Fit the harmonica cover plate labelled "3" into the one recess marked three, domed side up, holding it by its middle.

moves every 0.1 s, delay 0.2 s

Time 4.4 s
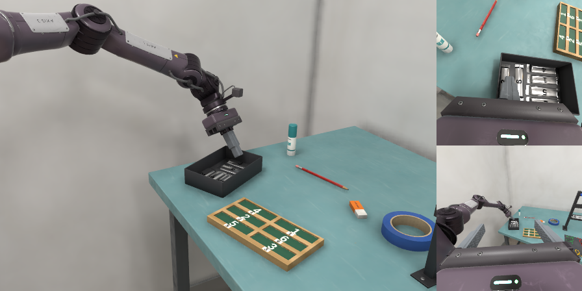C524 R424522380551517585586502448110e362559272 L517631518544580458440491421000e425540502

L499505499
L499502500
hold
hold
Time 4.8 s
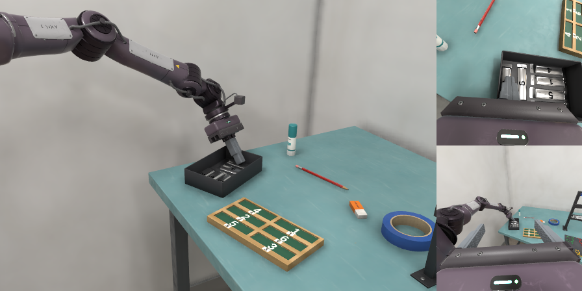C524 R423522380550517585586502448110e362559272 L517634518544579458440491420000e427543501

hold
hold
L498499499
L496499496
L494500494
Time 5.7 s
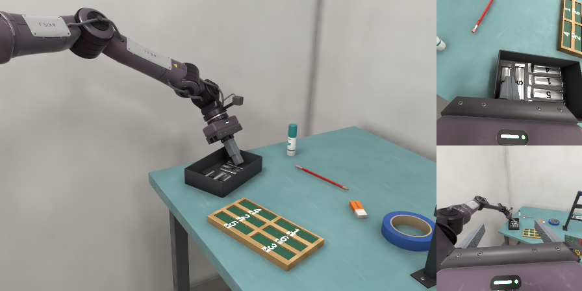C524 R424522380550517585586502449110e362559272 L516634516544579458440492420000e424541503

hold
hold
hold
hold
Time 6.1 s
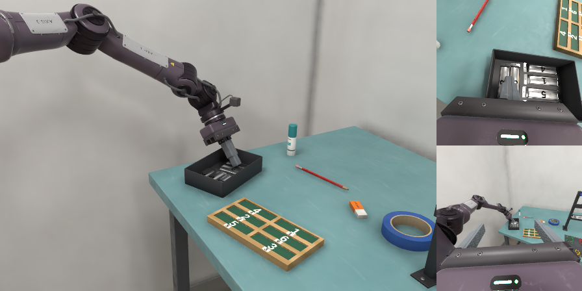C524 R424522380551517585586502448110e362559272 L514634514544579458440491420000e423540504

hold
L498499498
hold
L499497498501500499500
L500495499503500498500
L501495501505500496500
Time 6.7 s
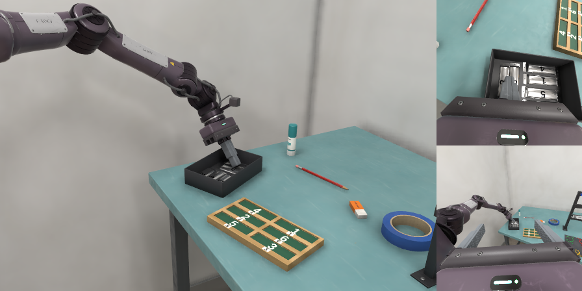C524 R424522380550517585586502448110e362559272 L514634514544580459440492420000e422539504

L501497502507500494500
L502498502510500493500
L502498502512500492500
L501499501511500492500
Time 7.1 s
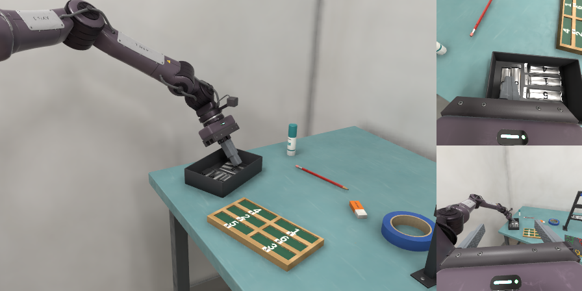C524 R424522380550517585586502449110e362559272 L515633515551580468440506420000e418537506

L500500500509500493500
L499501500506500495500
L498501499503500497500
L496500496
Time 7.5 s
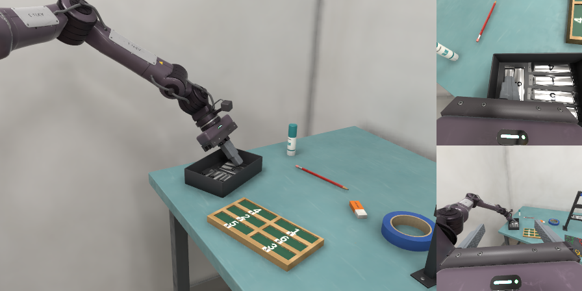C524 R424522380550517585586502448110e362559272 L516634515559578478441523422000e414535508

L494500493
L493499493
L493499493500500500528
L496497497499500501500
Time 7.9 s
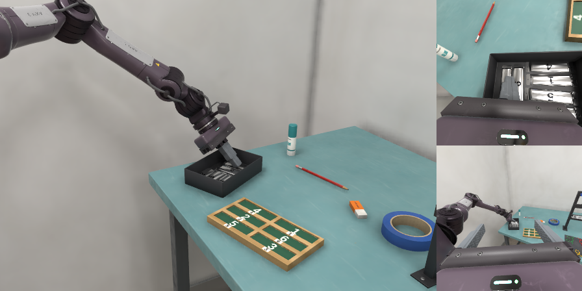C524 R424522380550517585586502449110e362559272 L514634513560577479442524422000e412534509

L499495501497500503500
L502494504494500504500
L502494506492500505500
L502496507493500505500
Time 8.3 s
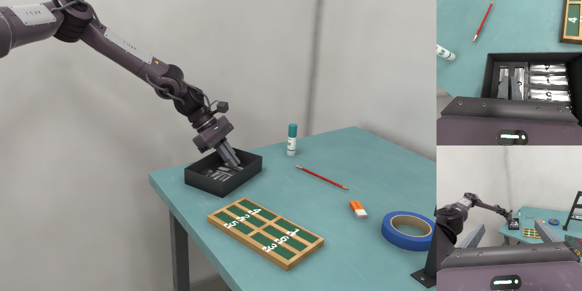C524 R424522380551517585586502448110e362559272 L514633513557579475441518421019e413534509

L501498506494500505500
L500498505496500503500
L500498503497500502500
hold
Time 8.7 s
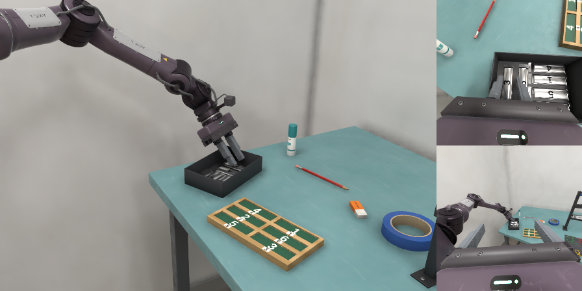C524 R424522380551517585586502448110e362559272 L515632516551580468440507420028e417536507

hold
hold
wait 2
L501503498
L502507497500499499500
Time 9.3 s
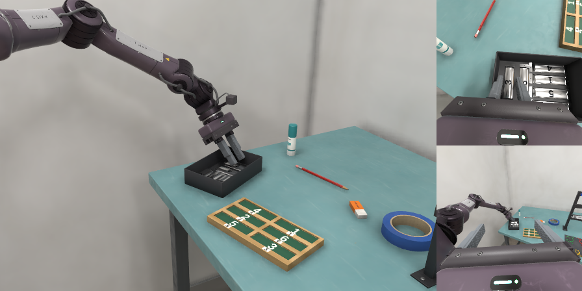C524 R424522380550517585586502448110e362559272 L515632516550580467440505420028e418537506

L501509497
L499509499500499500500
L499507500
L498509500
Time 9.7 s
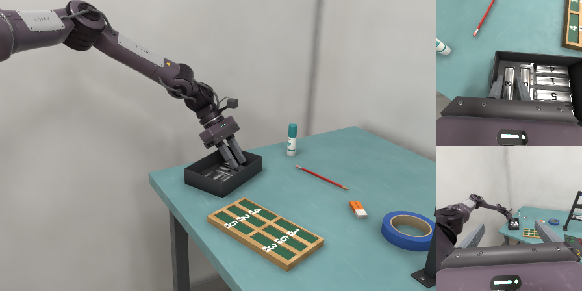C524 R424522380551517585586502448110e362559272 L516635516551579467441505420028e420538505

hold
L499510500501500501497
hold
hold
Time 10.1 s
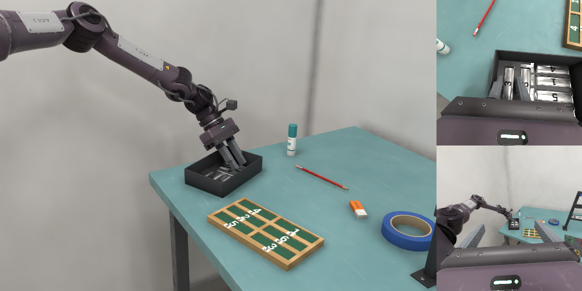C524 R423522380551517585586502448110e362559272 L516636516552579467441505419028e421539505

hold
L499509501502500501497
hold
hold
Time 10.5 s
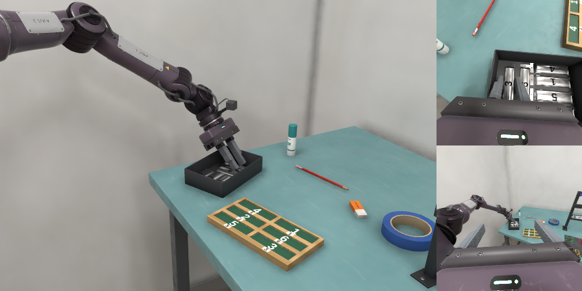C524 R423522380551517585586502448110e362559272 L516636515552579466441504419025e421539505

L499506501502500501496
L499502501502500501509
L499499501
L499496501
L498493500
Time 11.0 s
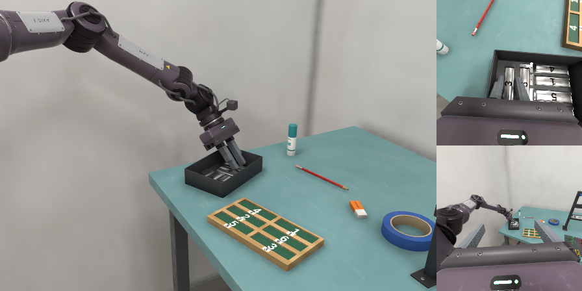C524 R424522380551517585586502448110e363559272 L516635515551579467441504419024e420538505

L498491499
L498493499
hold
hold
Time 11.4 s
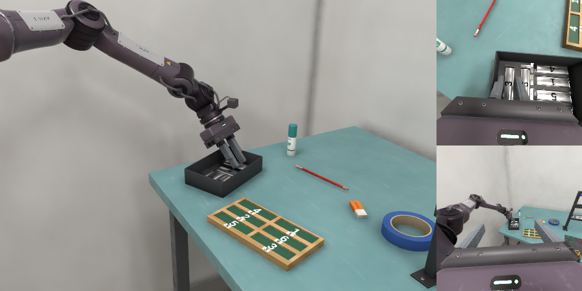C524 R424522381550517585586502449110e362559272 L516633516551580468441505419025e419537506

hold
hold
L499498500
hold
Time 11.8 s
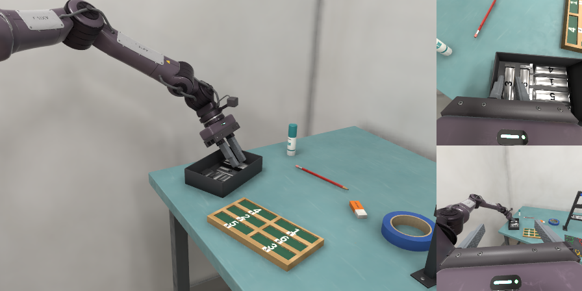C524 R424522380550517585586502448110e362559272 L516633516551580467441505419025e419537506

hold
hold
L496499496
L493499493
